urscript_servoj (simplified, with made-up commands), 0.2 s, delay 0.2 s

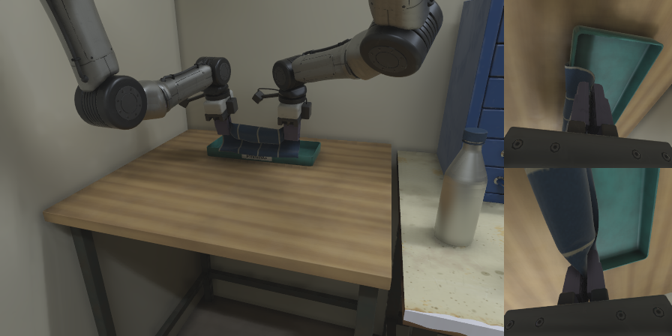R joints 45 8 -78 69 38 -69 -37, 516 18 83, 20 7 -98, 97 16 21, 4. L joints 7 -2 -1 91 -2 -86 101, 482 215 84, 22 0 -98, 96 18 21, 4. Torso joints 546. Base. Camera -336 -348 372, 80 46 -38, 49 -87 -3
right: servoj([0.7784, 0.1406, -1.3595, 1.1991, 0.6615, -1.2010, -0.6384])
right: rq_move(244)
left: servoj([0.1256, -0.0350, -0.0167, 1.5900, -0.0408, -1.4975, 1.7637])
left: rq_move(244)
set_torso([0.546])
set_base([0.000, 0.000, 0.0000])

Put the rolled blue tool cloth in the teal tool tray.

right: servoj([0.7881, 0.1139, -1.3515, 1.1259, 0.6513, -1.1380, -0.6658])
right: rq_move(255)
left: servoj([0.1596, -0.0279, -0.0051, 1.5323, -0.0256, -1.4360, 1.7505])
left: rq_move(255)
